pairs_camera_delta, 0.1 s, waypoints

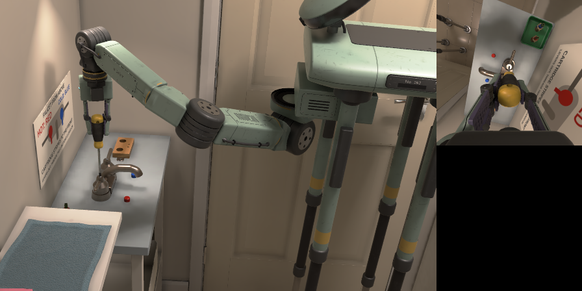R -335 -52 1514, -7 87 49, -95 9 -28, 31. Camera 954, 6 -87 -49

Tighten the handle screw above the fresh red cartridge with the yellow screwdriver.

position x=-4 y=+1 z=+3 rotation rx=-3.7 ry=+47.1 rz=+26.3 grip=-9
